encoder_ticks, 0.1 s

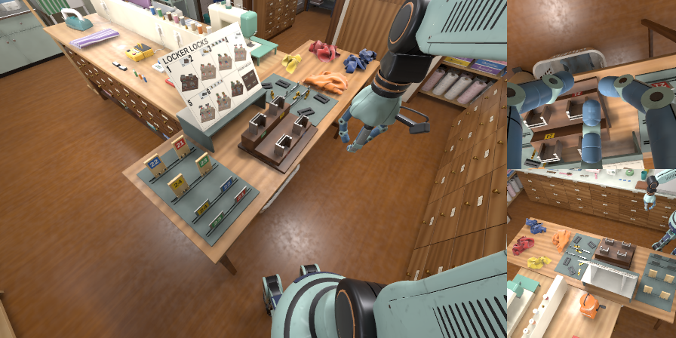R joints 17 -8 113 2 68 -107, 332 -94 352, 0 0 -100, 0 100 0, 24, tips 0 -27 147, 14 8 147, -14 8 147. Torso joints 280. Base. Camera 42 201 715, 55 -8 -83, -14 -99 0
2238,1958,3329,2075,2822,825,24,0,-27,147,14,8,147,-14,8,147,280,0,0,2048

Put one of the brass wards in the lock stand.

2240,1960,3328,2075,2822,824,22,0,-26,147,13,8,147,-13,8,147,280,5,-6,2053
